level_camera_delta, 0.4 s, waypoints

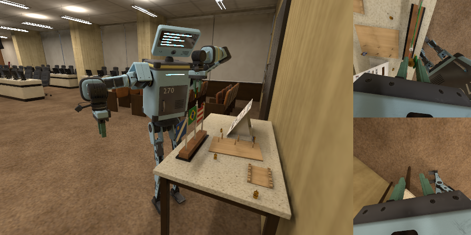R -357 330 754, 0 100 0, -59 0 81, 38. L 137 159 1097, 0 100 1, -90 0 43, 21. Base. Camera 568, 1 31 95, 100 -2 0

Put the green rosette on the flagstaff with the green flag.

R501499500 L500533498499498502497 B500500500
